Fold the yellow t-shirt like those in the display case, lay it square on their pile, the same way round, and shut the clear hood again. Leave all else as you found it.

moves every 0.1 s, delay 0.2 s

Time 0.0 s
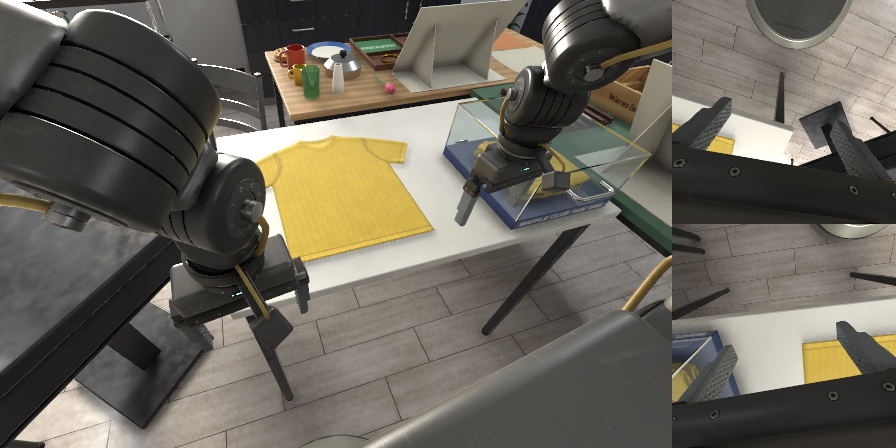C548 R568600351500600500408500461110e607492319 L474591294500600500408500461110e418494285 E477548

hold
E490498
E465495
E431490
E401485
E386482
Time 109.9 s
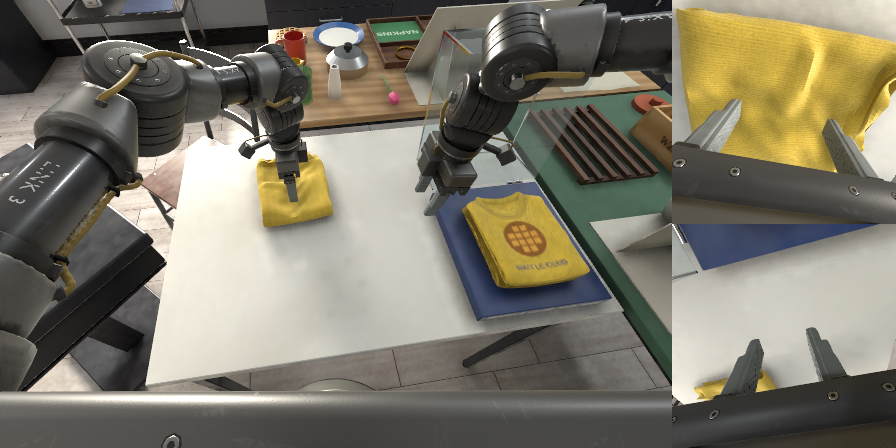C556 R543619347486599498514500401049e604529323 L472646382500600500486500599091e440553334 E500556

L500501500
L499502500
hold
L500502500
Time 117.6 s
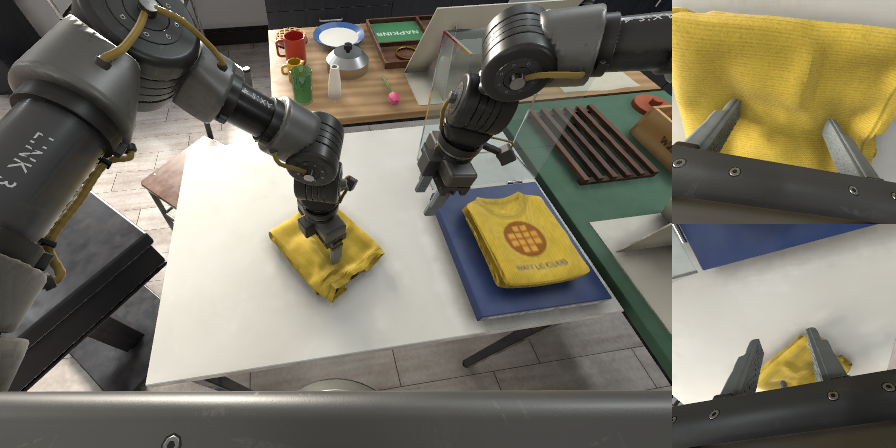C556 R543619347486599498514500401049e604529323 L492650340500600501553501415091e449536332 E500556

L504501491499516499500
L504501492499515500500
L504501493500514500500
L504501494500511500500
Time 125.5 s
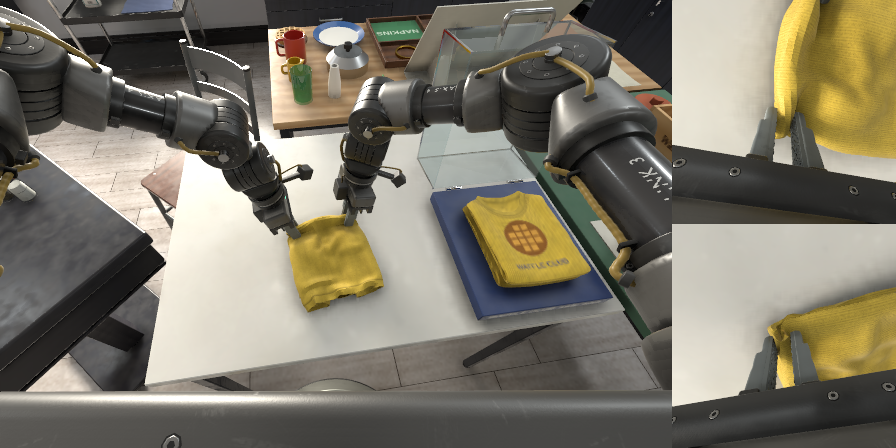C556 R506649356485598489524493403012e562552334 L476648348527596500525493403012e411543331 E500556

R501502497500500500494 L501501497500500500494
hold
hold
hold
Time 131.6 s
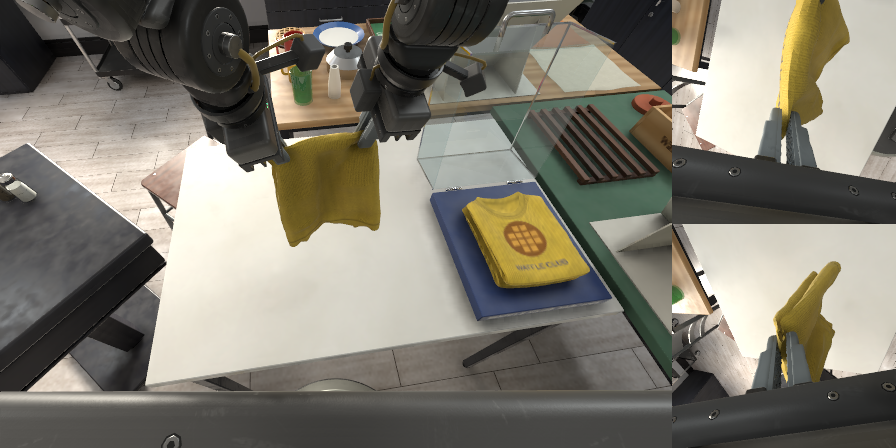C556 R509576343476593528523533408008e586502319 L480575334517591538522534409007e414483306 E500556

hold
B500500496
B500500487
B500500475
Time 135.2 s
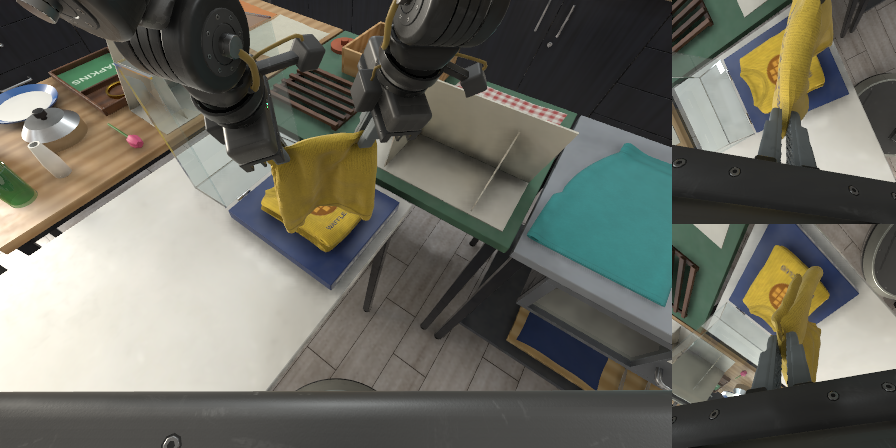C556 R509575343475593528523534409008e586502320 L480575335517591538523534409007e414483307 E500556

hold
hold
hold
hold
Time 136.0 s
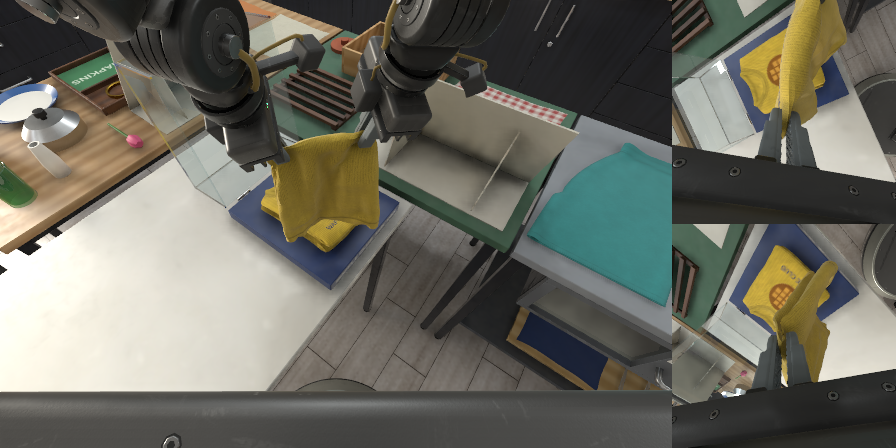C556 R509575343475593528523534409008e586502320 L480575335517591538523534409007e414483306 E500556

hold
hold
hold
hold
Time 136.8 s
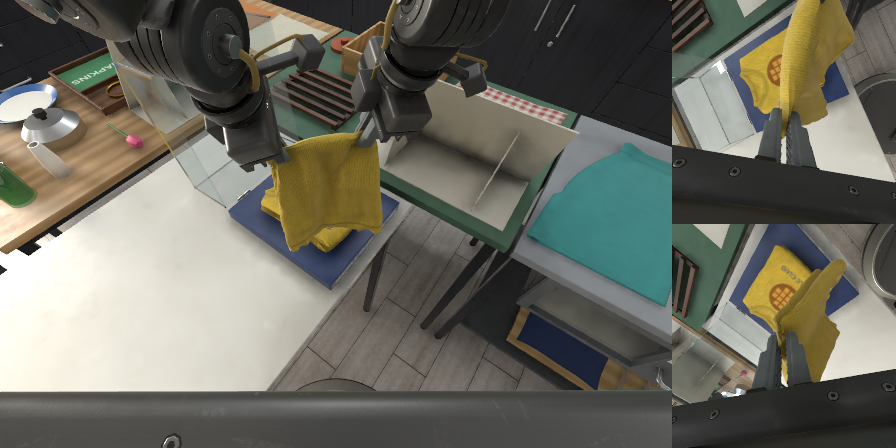C556 R509575343475593528523534409008e586502319 L480575335517591538523534409007e414483306 E500556

hold
hold
hold
hold
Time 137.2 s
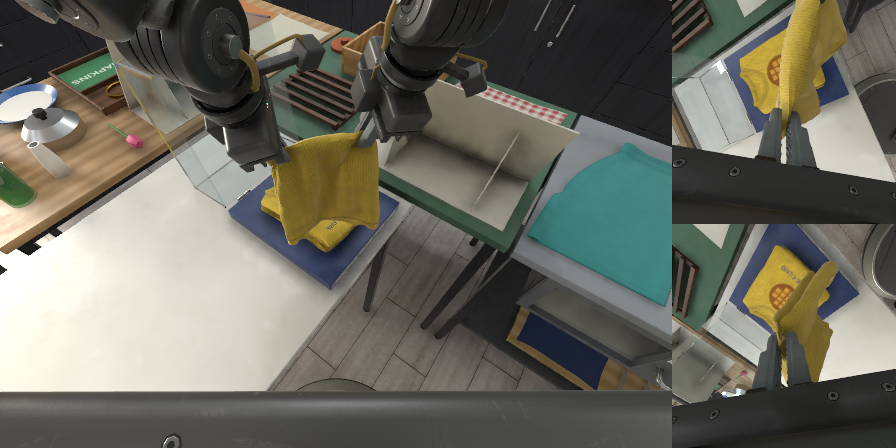C556 R509575343475593528523534409008e586502319 L480575335517591538523534409007e414483306 E500556

hold
hold
hold
hold
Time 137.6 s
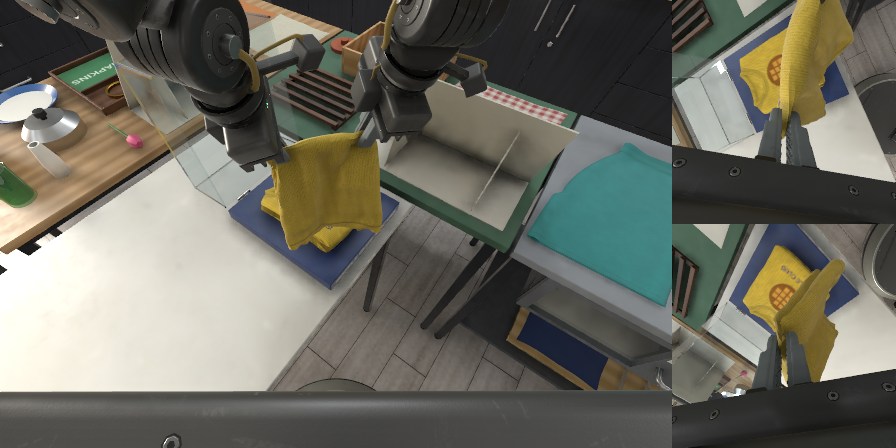C556 R509575343475593528523534409008e586502320 L480575335517591538523534409007e414483306 E500556

hold
hold
hold
hold
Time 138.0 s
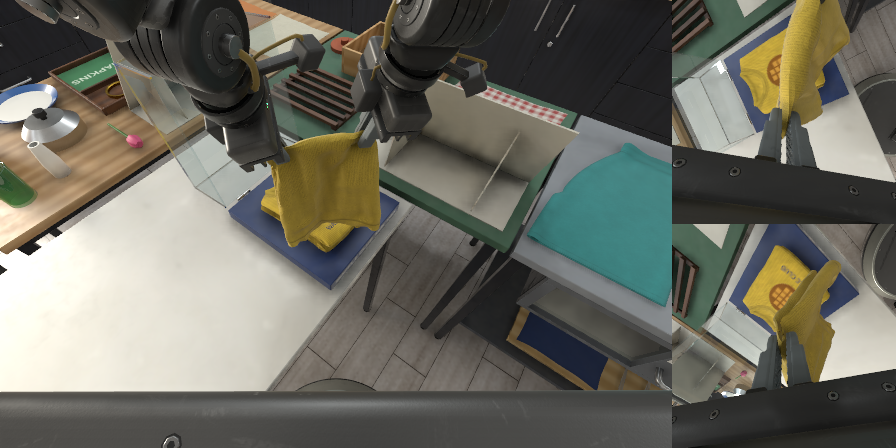C556 R509575343475593528523534409008e586502319 L480575335517591538523534409007e414483306 E500556

hold
hold
hold
hold
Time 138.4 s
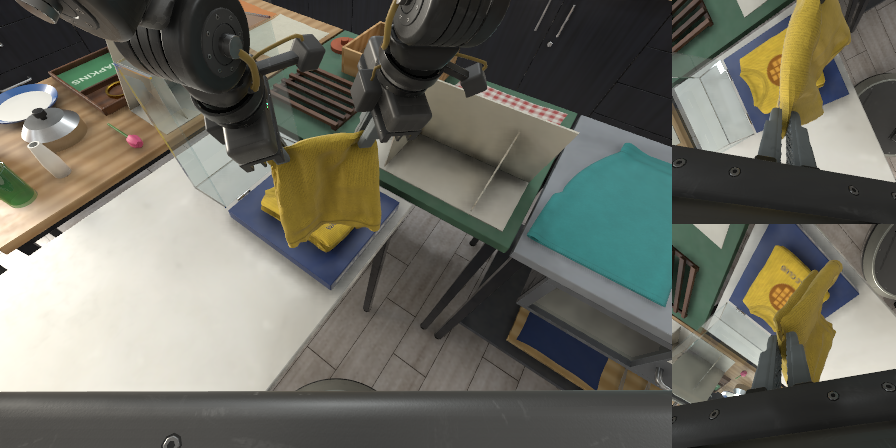C556 R509575343475593528523534409008e586502319 L480575335517591538523534409007e414483306 E500556

hold
hold
hold
hold
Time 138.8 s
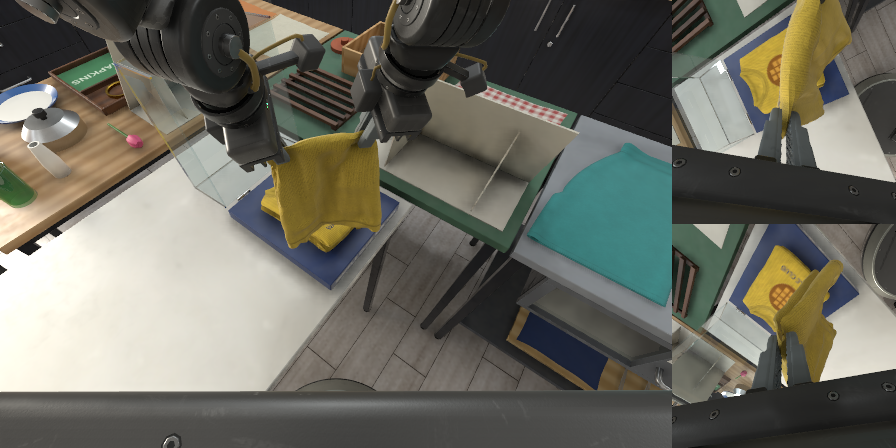C556 R509575343475593528523534409008e586502319 L480575335517591538523534409007e414483306 E500556

hold
R498499504501498500500 L498500502501497500500
R496499508501495501500 L496499504501495500500
R493499513502493501500 L494498507502493500500
R491499518502492501500 L492498511503491501500
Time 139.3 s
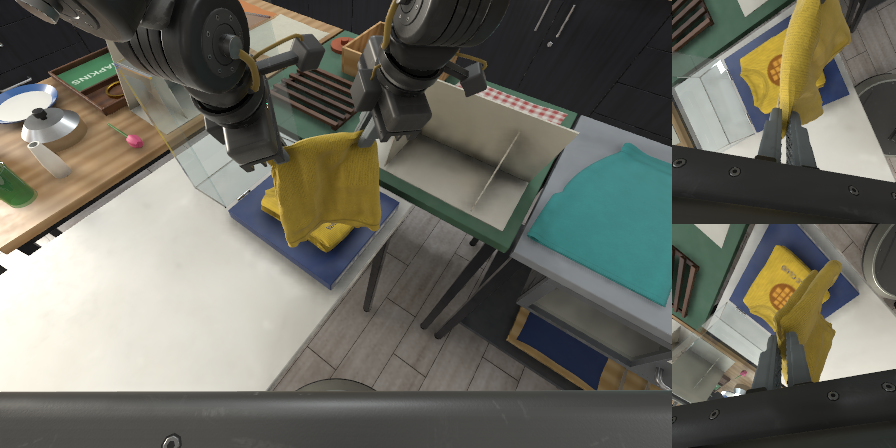C556 R509575343475593528524534409008e586502320 L479575335516591538524534409007e414482306 E500556

R487498522503490501500 L490498513503490501500
R485498524503490501500 L489498515503490501500
R484498525503490502500 L488498515503490501500
R484498525503490502500 L488499515503490502500
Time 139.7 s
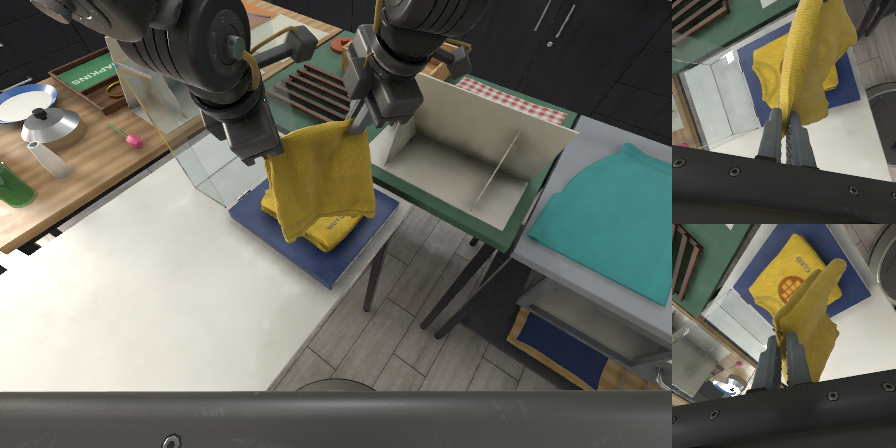C556 R506575349471592527533536413008e585504321 L477575338511590542533537413007e416482306 E500556

R484498525504490502500 L489499515503490502500
R484499524504490502500 L489499515503490502500
R483499524503491502500 L488499515503490502500
R482500524503491502500 L488499516503490502500
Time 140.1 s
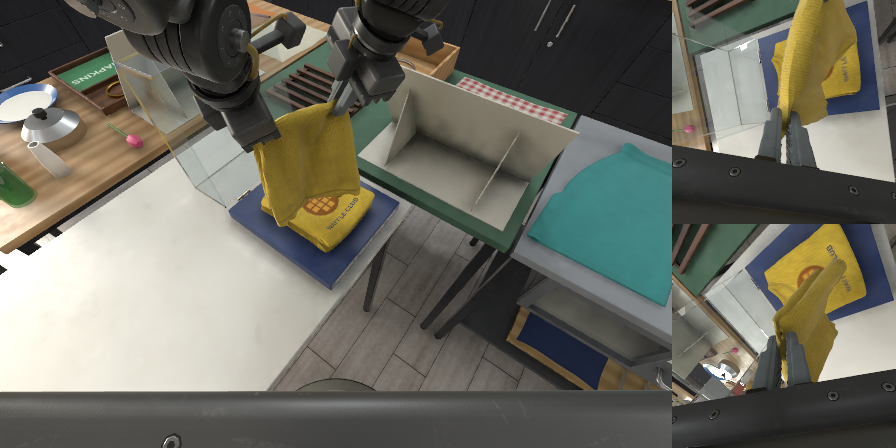C556 R498574361464590526546541421008e581507324 L472574345502588547546541421007e418482306 E500556

R481499525503490502500 L488499517503490502500e510499501
R481500525503490502500 L488500517503490502500
R481500525503490503500 L488500517503490503500
R480500525503490503500 L487500516503490503500
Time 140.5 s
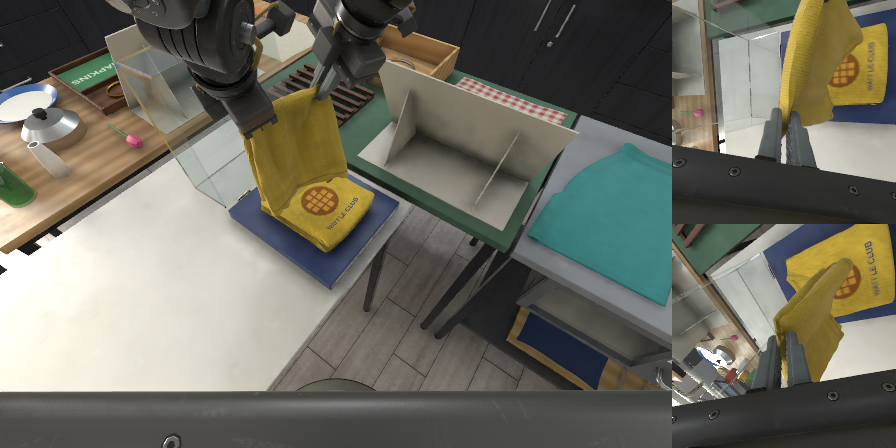C556 R492574370459588524554545429008e574510326 L467574351494586550554545429007e421482307 E500556

R480500524503491503500 L488500516502491502500
R481500522503492503500 L487501516502491502500
R483501519503493502500 L488501514502493502500
R484500517503495502500 L489500512502494502500
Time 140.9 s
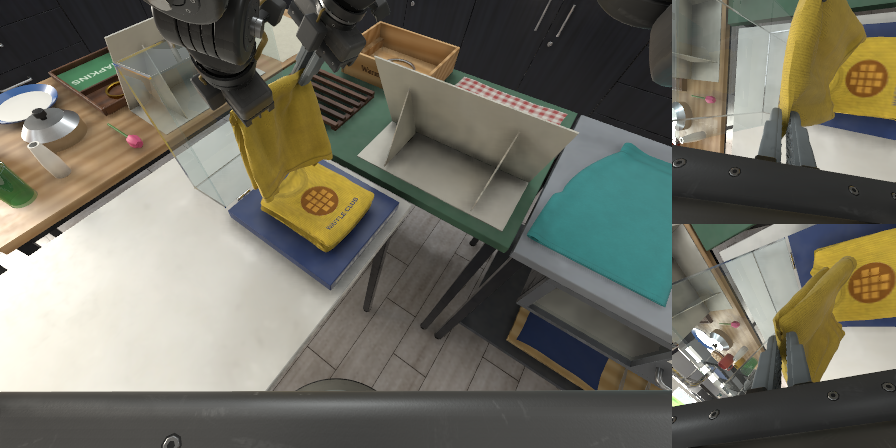C556 R483574381453586521563549439008e564514328 L462574358484584552562550439007e424483309 E500556

R486501514502496502500 L489500510502496502500
R487501512502497502500 L489502509502497502500
R488503510502498502500 L489503509502497502500
R487504510502498502500 L490504509502497502500
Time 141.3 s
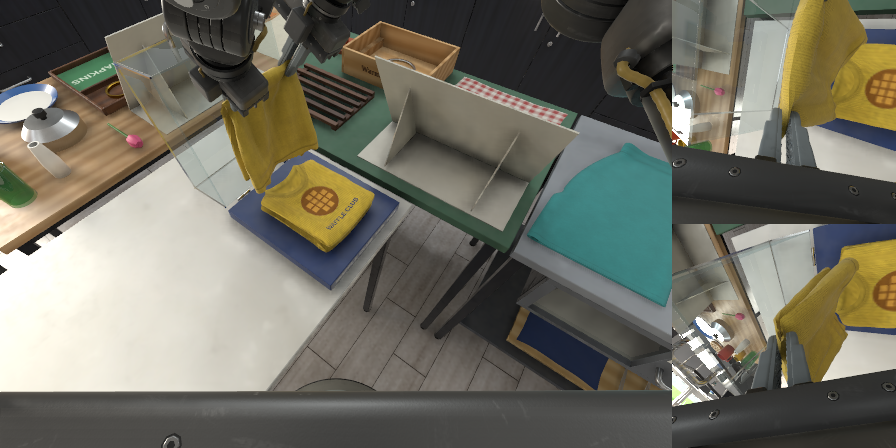C556 R475575389448583519566553448008e555517328 L456575365476582552566553447007e426485310 E500556

R489505510501498502500 L491505508502498502500
R490505509501498502500 L491506507
R491506507 L492506506501499501500
R493507505 L494506505501499501500
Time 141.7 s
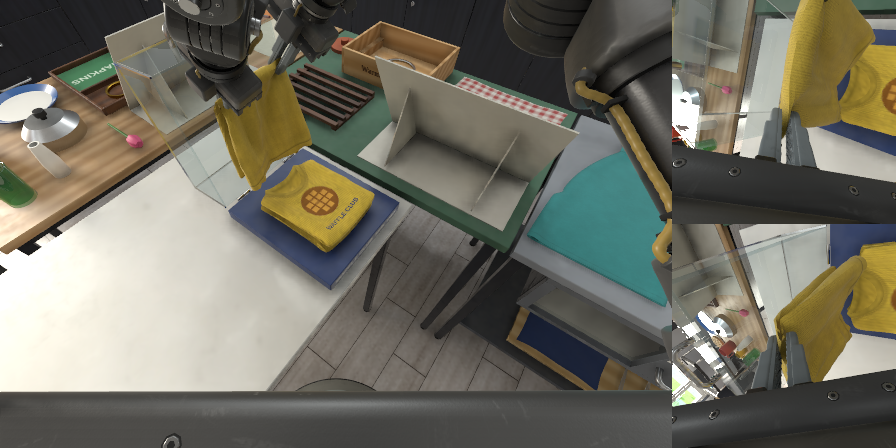C556 R470576393445582518567556451008e547520328 L452576369472580553567556451007e426487312 E500556

R495507503501500501500 L497506503501499501500
R498507502 L498506502
R500507501501500500500 L499507501
R500508500 L499509500
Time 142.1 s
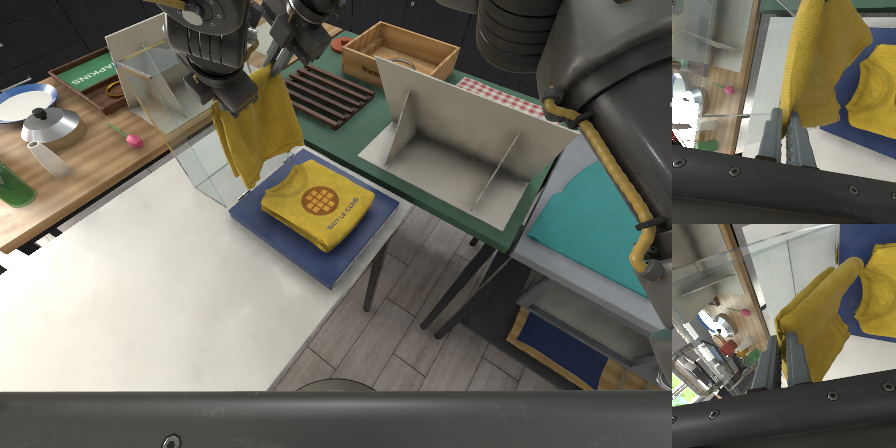C556 R467579396444581518566557452008e543523328 L450579371470579553567557452007e426489314 E500556

R499509500 L499510499
R499510500 L500510500e504504503
R500511500 L500511500
R500511500 L500511500
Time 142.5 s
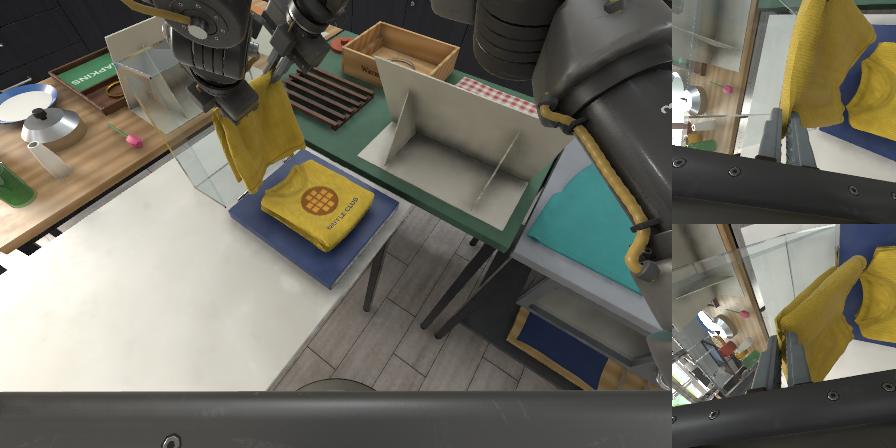C556 R467582396444581519566557452008e543525329 L449582371470579553567557453007e426492316 E500556

R500511500 L500511500
R499510500 L500510500
R500508500 L500507499
R500505500500499500500 L500505499
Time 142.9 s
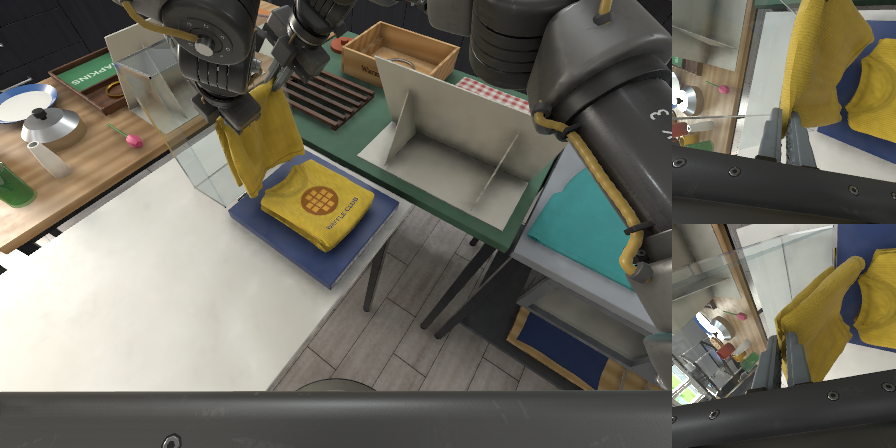C556 R467587396444581519566557452008e543528330 L449587371470579553567558452007e427494317 E500556

R501502500
hold
hold
hold
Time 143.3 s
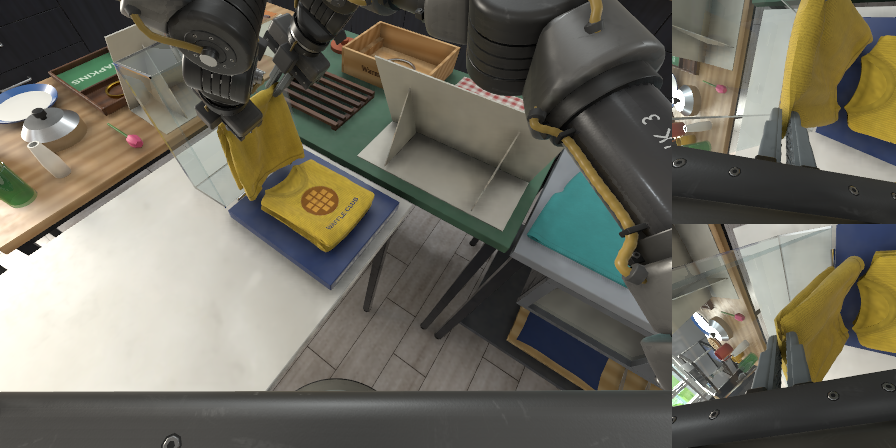C556 R467590396444581518567557453008e543530330 L449590371470579553567557453007e427496319 E500556

hold
L500500500
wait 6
R500501499 L500500500
L500501500
R500503499 L501503499
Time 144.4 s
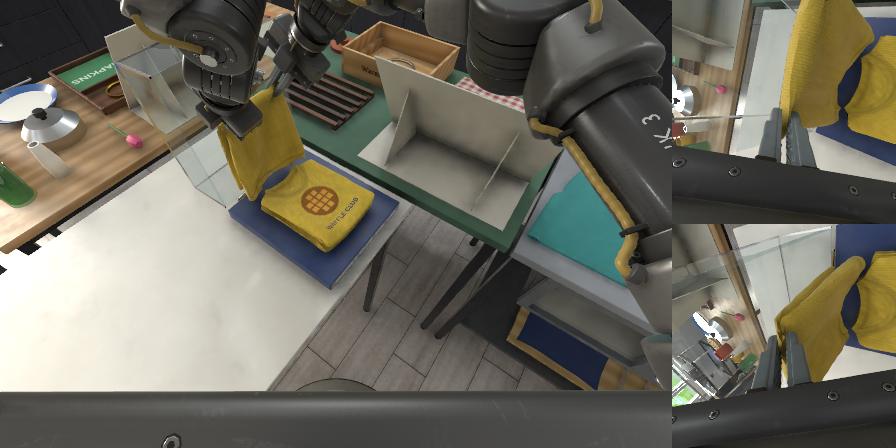C556 R467590396444581518567557453008e543530330 L449590371470579553567557453007e427496319 E500556

R501504499 L501504499
R502504498 L502504498
R504504498 L504504497
R504504497 L505504497
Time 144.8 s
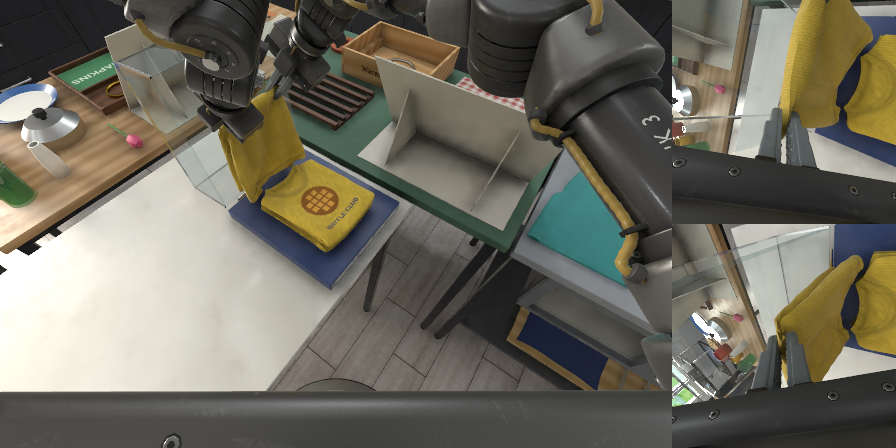C556 R467591396444581518567557453008e543530330 L449591371470579553567557453007e427496319 E500556

R505504496 L505504496
R507503495 L507503495
R510502493499500499500e515493501 L509502493499500499500
R512502491e518492501 L512502491499500498500
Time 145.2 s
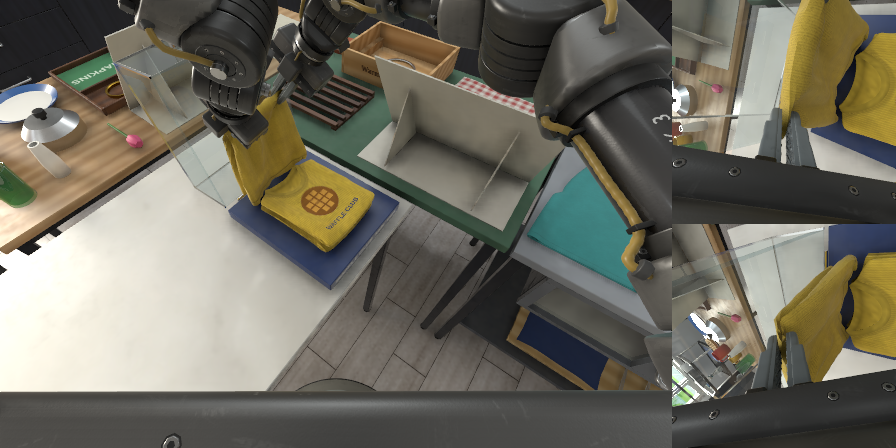C556 R469593395444581519567557453008e547531331 L451593370470579553567557453007e429497320 E500556

R514501490499500499500e518496502 L514502489
R514502489499500499500e519498502 L515502489500500498500
R515502489499500498500 L515502490500501498500
R515503490499500498500 L514503490500501498500
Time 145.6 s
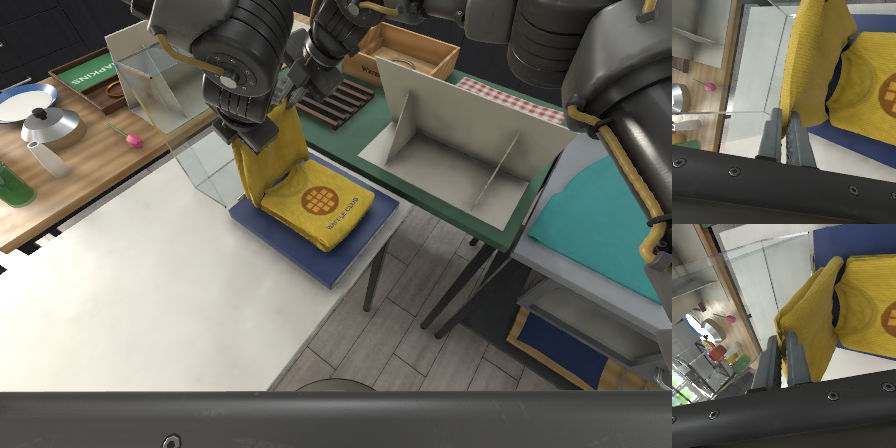C556 R474594391445582517568556452008e554529332 L456594366471580553568556452007e433497320 E500556

R513504490 L513505491500500498500
R512506491499500499500 L512506491500500498500
R512508491499500499500 L513507491500501498500
R513509491499500498500 L513508491500501498500
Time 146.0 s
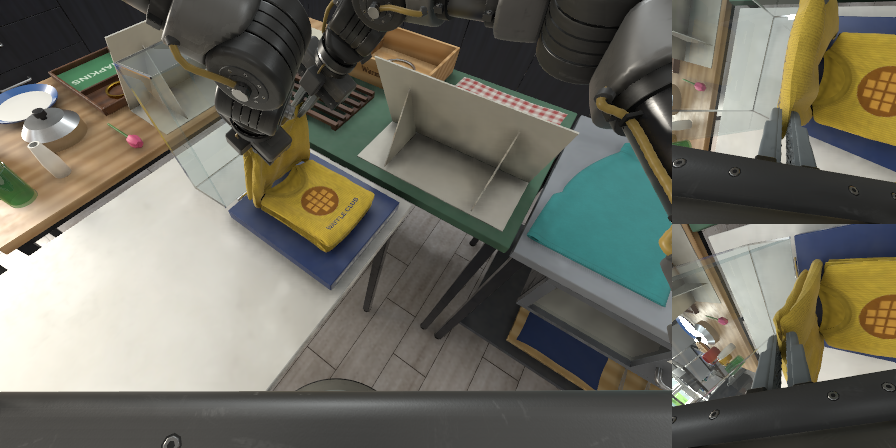C556 R480596387447583517569554451008e562528332 L462596362474581553569554452007e436498320 E500556

R514509490499500498500 L513509490500501498500
R513509490499499499500 L514510490500501497500
R514511490499499499500 L515511489e514505501
R515513489499500499500 L515513489500501498500e517506501
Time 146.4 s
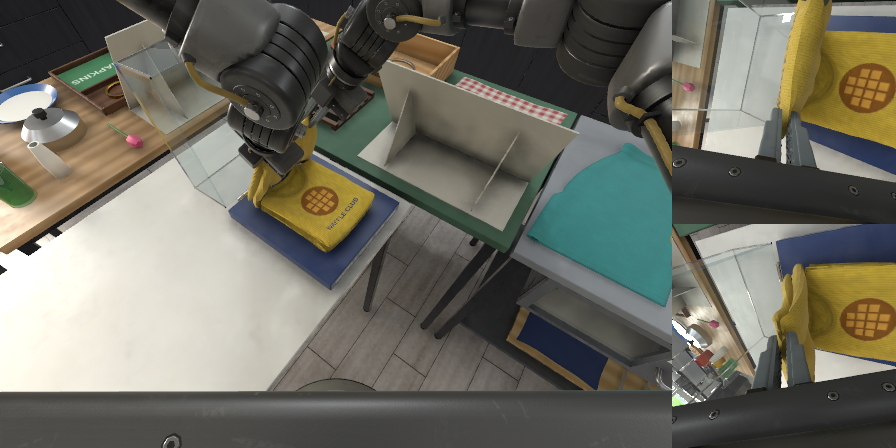C556 R485600383449584516570552450008e568529332 L467599358477582553570552450007e440500321 E500556

R516513489499500498500 L515513489501501498500
R515513489 L515513490
R512513490499500499500 L513513491500500498500
R510511492 L510510493
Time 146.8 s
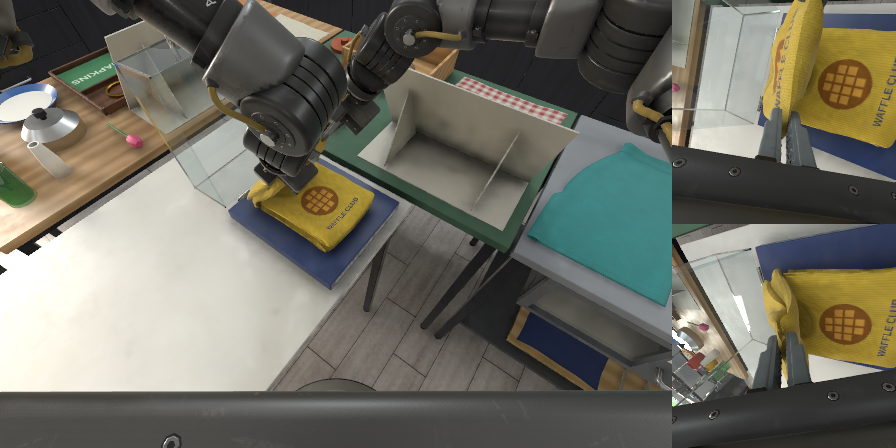C556 R491605379450586514571550450008e574531332 L474605354481582554571550450007e446502322 E500556

R507507495499500499500 L507507495
R504503498 L503504497500500499500
L501501498
hold
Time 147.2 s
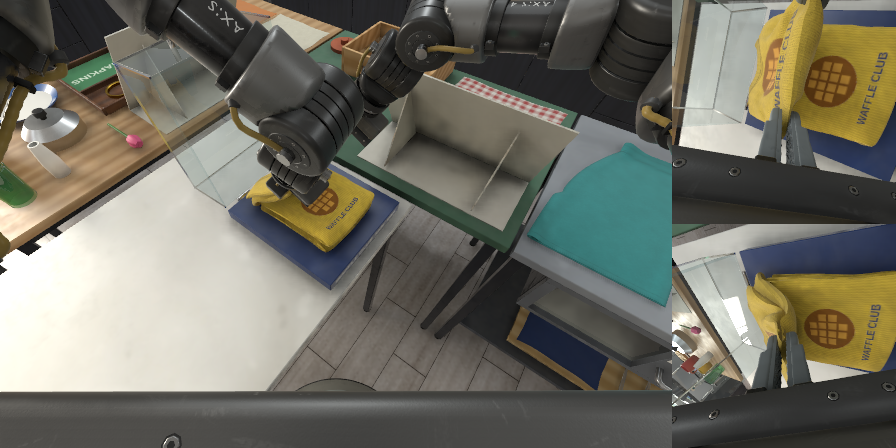C556 R495609376451586514571548449008e579533332 L477609351482582554571549450007e451506323 E500556

hold
L500500500
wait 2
R501501499 L501501499501501500500
R503503498 L503503497
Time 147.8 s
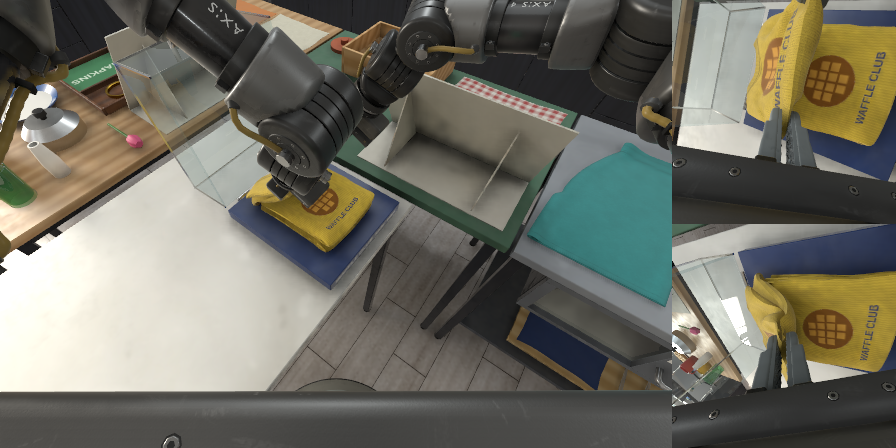C556 R495609376451586513571548449008e579533332 L478609351482582554572548450007e451506323 E500556

R505505496 L505505496
R507506495500499500500 L507506495501501499500
R509508494 L508508494
R509510493500500499500 L509509493500501498500
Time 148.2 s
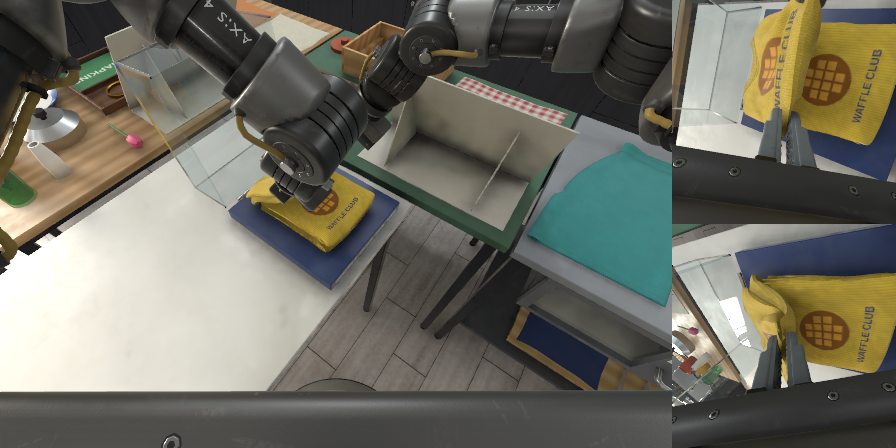C556 R496610375451586514571548449008e581534332 L479610350483582555571549449007e453507323 E500556

R509510493 L510510493
R509510493499500499500 L509510493501500498500
R510510493 L509510493
R511510493 L510510493501501499500
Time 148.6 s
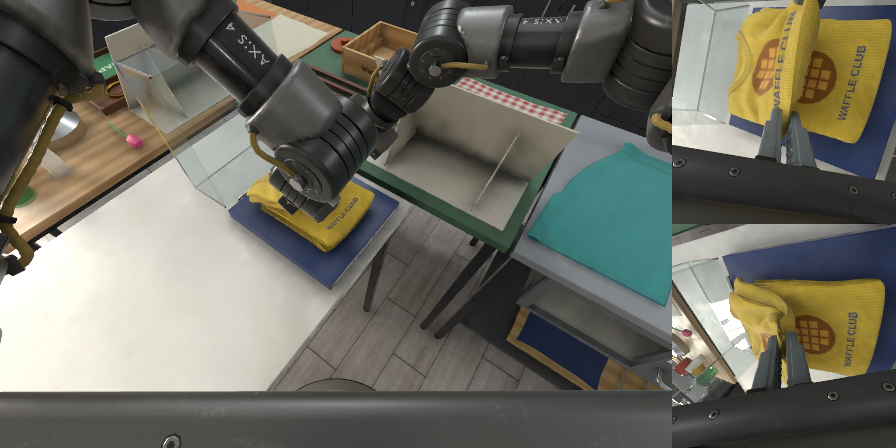C556 R500614372452587513572548449008e584536331 L483614347486582555572547448007e457510323 E500556

R510510493500499499500 L510510493501501498500
R509510493e507500498 L509510493501501498500
R509511493499500499500e508501498 L508510493
R509510493 L509510493501501499500
